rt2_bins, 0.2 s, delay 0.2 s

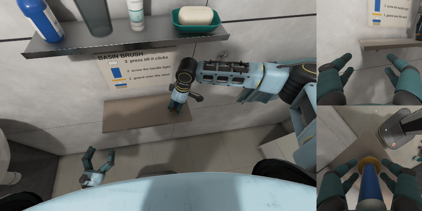R 430 -137 956, -1 2 -100, -81 58 2, 53, tips 18 -34 131, 19 35 131, -19 34 131, -19 -33 131. L 279 230 877, 97 -24 0, -24 -97 0, 76, tips 19 46 131, 19 -46 132, -19 -46 131, -19 46 131. Base. Camera 115 -7 1505, 51 -6 -86, -12 -99 0

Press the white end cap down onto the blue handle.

0 129 128 133 127 129 128 135 128 128 128 128 128 128 128 128 128 128 128 128 129 128 128 128 128 128 82 128 128 128 128 128 128 128 128 128 128 128 128 128 128 128
